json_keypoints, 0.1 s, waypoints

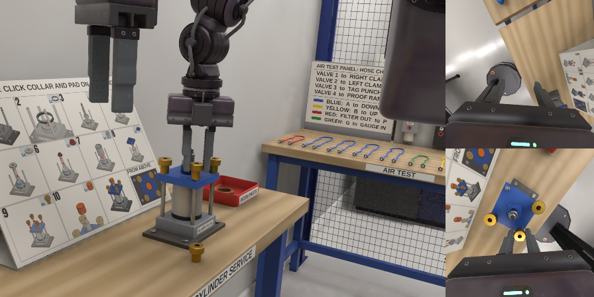R 448 -33 145, 0 0 -100, -80 -60 0, 24. L 378 277 292, 0 0 -100, 88 -48 0, 62. Base. Camera 26 678 358, 45 -87 -21, -88 -48 8
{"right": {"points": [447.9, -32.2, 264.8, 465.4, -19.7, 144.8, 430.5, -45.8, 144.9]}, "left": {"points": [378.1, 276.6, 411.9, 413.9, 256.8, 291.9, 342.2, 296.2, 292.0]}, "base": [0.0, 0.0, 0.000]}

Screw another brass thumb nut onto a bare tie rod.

{"right": {"points": [447.7, -33.0, 264.4, 457.4, -29.0, 144.5, 438.5, -36.7, 144.4]}, "left": {"points": [378.9, 276.2, 411.8, 414.4, 256.6, 291.7, 342.7, 295.9, 292.0]}, "base": [0.1, 0.1, 0.000]}
